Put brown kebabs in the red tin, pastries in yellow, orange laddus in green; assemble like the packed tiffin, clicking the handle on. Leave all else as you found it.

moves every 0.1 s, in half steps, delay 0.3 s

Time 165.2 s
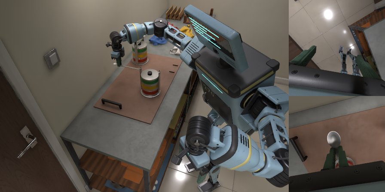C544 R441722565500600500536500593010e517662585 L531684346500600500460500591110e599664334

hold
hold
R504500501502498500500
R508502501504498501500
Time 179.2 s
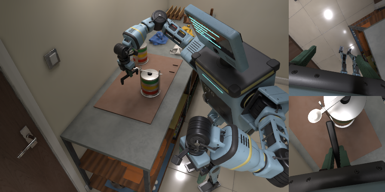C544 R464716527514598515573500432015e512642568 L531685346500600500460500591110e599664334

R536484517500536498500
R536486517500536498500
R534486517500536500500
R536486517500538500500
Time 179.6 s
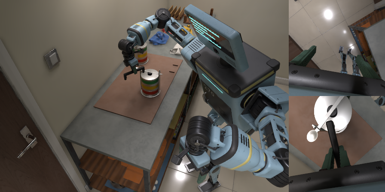C544 R473713531517598511551500414015e518643576 L531684346500600500460500591110e599663334

R536486517500538498500
R536486517500536498500
R534486517500536500500
R534488517500538500500
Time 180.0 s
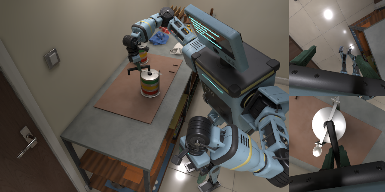C544 R480710535520598505524500403015e524645584 L531684346500600500460500591110e599664334

R536488517500538500500
R536488517500536498500
R534490517500536498500
R532492516500534500500
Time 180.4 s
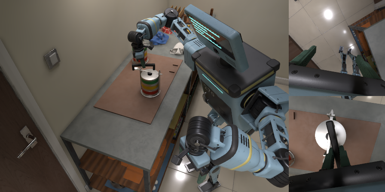C544 R488707539520598499495500400015e532649592 L531684346500600500460500591110e599664334

R526500514500526500500
R517508508500518498500e517516512
R508506503502510498500e505508505
R502502500e504502503
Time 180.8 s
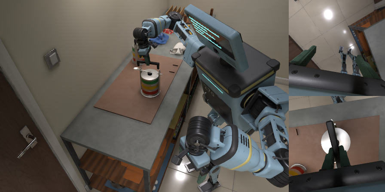C544 R496705543519598493469499405015e539658600 L531684346500600500460500591110e599664334

Re500500500
hold
hold
R502502500
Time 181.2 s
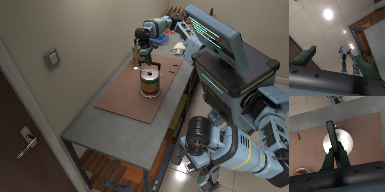C544 R497706544520598493463501407015e542660601 L531685346500600500460500591110e599664334

R502506500
R502508500502498500500
R500508500
R500510500500500500500
R500512500
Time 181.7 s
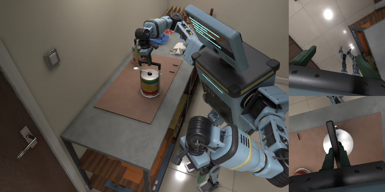C544 R498707544520598493463501407015e542660601 L531684346500600500460500591110e599664334

R500512500
R500514500
hold
hold
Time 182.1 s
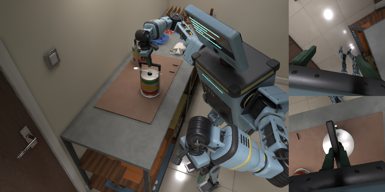C544 R498710544520598493463501407015e542660601 L531684346500600500460500591110e599664334

hold
R500510500
R500520500
R500526500
R500530500
